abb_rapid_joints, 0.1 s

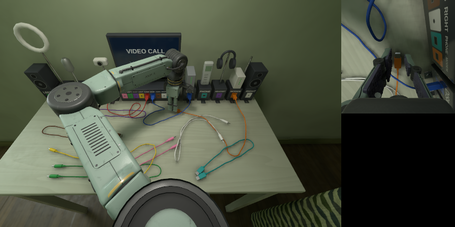R joints -48 95 92 100 -95 -88 -125, 740 -15 39, 0 1 -100, 96 -30 -1, 26. Torso joints 608. Base. Head 0 50. Camera 233 0 574, 65 0 -76, 0 -100 0
MoveAbsJ [-48.2,95.5,91.9,100.4,-94.7,-87.7,-124.8], vmax, fine, tool0;
g_MoveTo 25.8;
Set_torso [608.4];
Set_base [0.0,0.0,0.0];
Set_head [0.1,49.7];

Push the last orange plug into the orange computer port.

MoveAbsJ [-48.5,95.2,93.7,100.7,-94.3,-85.6,-124.9], vmax, fine, tool0;
Set_torso [606.0];
Set_base [0.1,0.0,0.0];
